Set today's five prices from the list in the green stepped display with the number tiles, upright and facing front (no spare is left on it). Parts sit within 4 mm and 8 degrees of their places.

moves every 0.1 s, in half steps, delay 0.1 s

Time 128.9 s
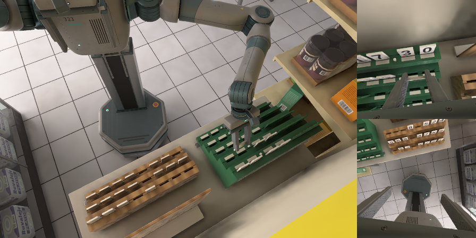C564 R434628372500600500401500486128e352575355 L569721327520590462412499452043e576658435

L526538487
L510530491
L503522497
L500514500
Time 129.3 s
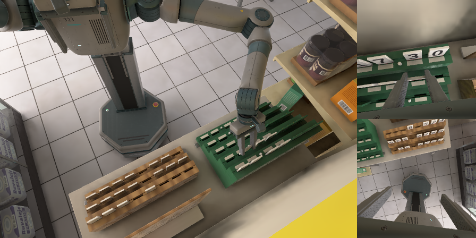C564 R434628371500600501401500486128e352575355 L572727325521590462412500452043e576660434

hold
L499502501
hold
hold
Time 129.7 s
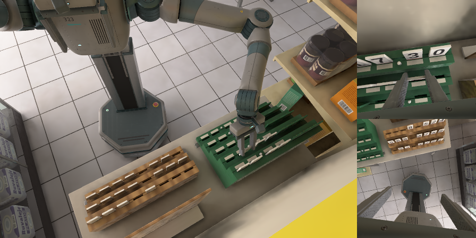C564 R434628372500600500401500486128e352575355 L573728325521590462412500452043e576660434

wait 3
L497496503
hold
hold
L497500503
L496506504
L496512504
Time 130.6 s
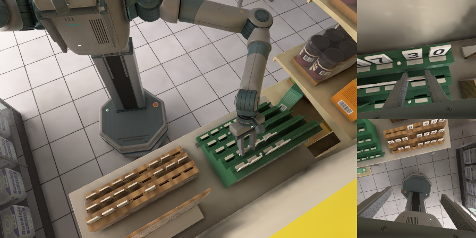C564 R434628372500600501401500486128e352575355 L572729325521590462412500452043e576660434

L496514504
L497516503
L497518503
L497518503
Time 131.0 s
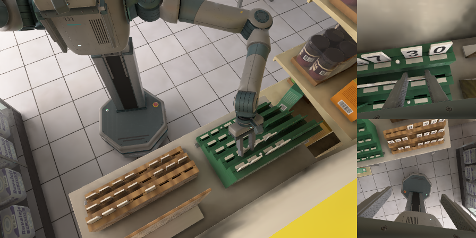C564 R434628372500600500401500486128e352575355 L572732325521590462412500452043e575661434

L497514503e499500493
L499508501
hold
hold
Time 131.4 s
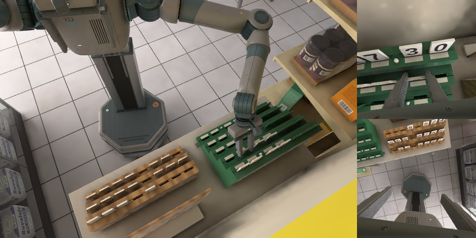C564 R434628372500600501401500486128e352575355 L572734325521590462412500452043e575661433

hold
L497496503500500500510
L496496501500500500508
hold
hold
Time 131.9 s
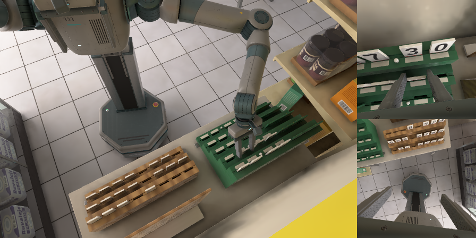C564 R434628372500600500401500486128e352575355 L572734325521590462412500452051e575661433

L497496503
L497486506
L494472508
L488450514
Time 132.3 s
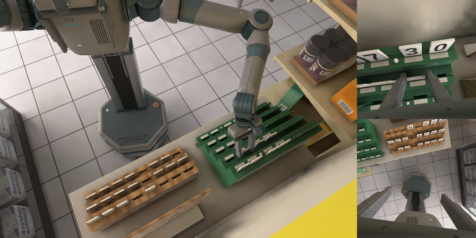C564 R434628372500600501401500486128e352575355 L572733325521590462412500452051e575660434

L479436519
L461442522
L438460521
L410490515
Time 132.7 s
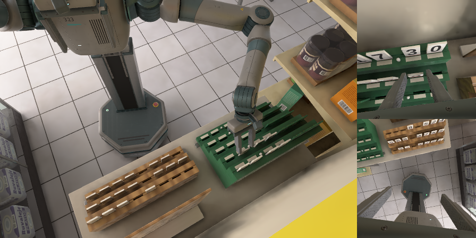C564 R434628372500600500401500486128e352575355 L567724328521590462412500452051e576658436

L392516507
L378534500
L376542498e484528436
L376544498
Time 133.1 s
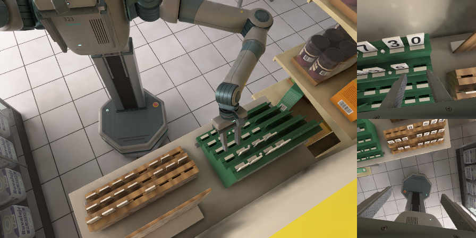C564 R434628372500600501401500486128e352575355 L551727329521590462412500452051e575662429

L376544498
L376544498
L376546498
L376546495
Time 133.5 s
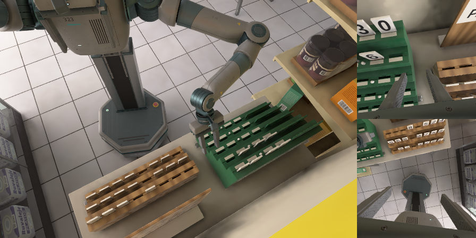C564 R434628372500600500401500486128e352575355 L530735328521590462412500452051e570668416

L378548495
L391548491e452550422
L410548491
L438542489
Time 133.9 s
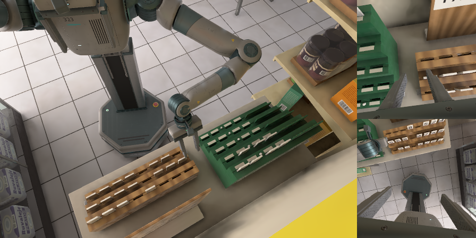C564 R434628372500600500401500486128e352575355 L511744326521590462412500452051e562677403

L461536490
hold
hold
L496500501
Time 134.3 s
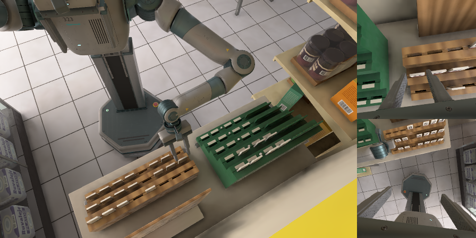C564 R434628372500600500401500486128e352575355 L505749325521590462412500452051e559681399

hold
hold
L502516496
L505536490
L508548488
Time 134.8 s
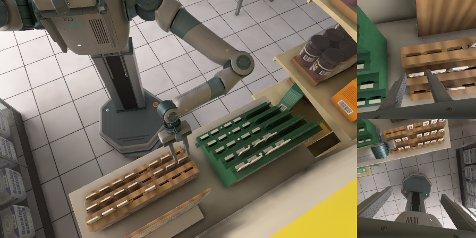C564 R434628372500600500401500486128e352575355 L505751324521590462412500452051e559682399

L508546488
L503534492
L500522494
hold
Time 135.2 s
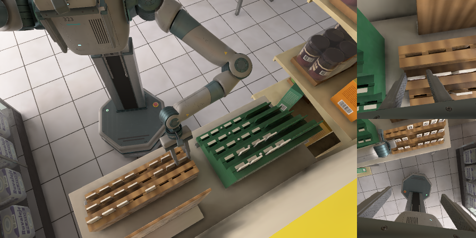C564 R434628372500600501401500486128e352575355 L506759322521590462412500452051e558685400

hold
hold
L499498501500500500484
hold
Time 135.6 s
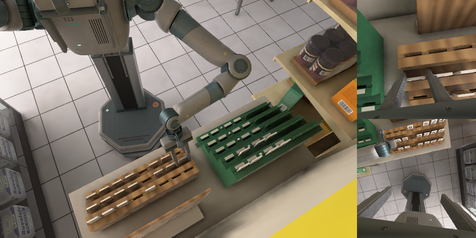C564 R434628372500600500401500486128e352575355 L506759322521590462412500452051e558685400

hold
hold
L497496503500500500490
L497490503500500500490
L497480503
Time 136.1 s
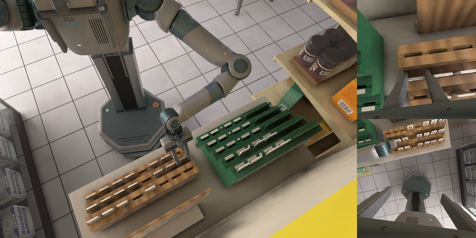C564 R434628372500600501401500486128e352575355 L506759322520590462412500452043e558685400

L499468501
L497458503e505478493
L497442508e509470495
L499428517e513464499
